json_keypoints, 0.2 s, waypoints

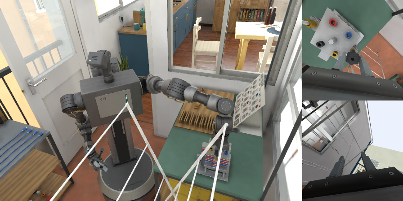R 344 -174 785, 81 19 55, -31 -67 68, 50. L 633 426 967, 0 0 -100, 96 -27 0, 39. Base. Camera 1220 -90 1862, -77 23 -59, 33 94 -6
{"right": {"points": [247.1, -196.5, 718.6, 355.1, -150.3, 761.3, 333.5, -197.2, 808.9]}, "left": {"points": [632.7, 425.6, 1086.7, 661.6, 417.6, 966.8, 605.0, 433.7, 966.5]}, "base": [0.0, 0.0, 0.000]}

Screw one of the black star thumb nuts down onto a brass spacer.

{"right": {"points": [247.0, -196.2, 718.7, 355.0, -150.1, 761.5, 333.4, -197.0, 809.1]}, "left": {"points": [632.5, 425.8, 1084.6, 650.3, 408.8, 964.7, 614.6, 442.2, 964.6]}, "base": [0.2, 0.0, 0.000]}
